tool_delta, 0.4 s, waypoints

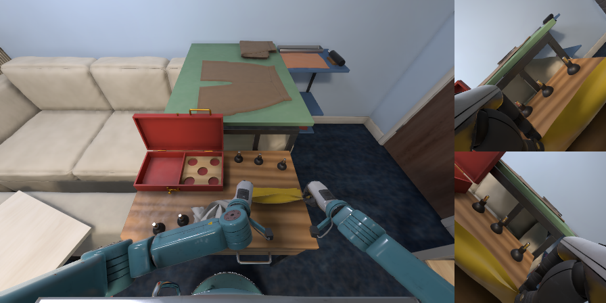R 283 571 265, -2 96 29, -7 -29 96, 0, tips 15 37 125, 17 50 125, 6 45 63. L 64 569 265, 5 96 28, -17 29 -94, 0, tips 14 -39 124, 17 -51 126, 6 -45 63. Base. Head 0 50. Camera 1351, 0 77 64, 100 0 0

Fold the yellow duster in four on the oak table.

R504431520499500500500t503524491i504481492m500499501 L511569520501500500500t503481493i504520491m500500500 B500500500
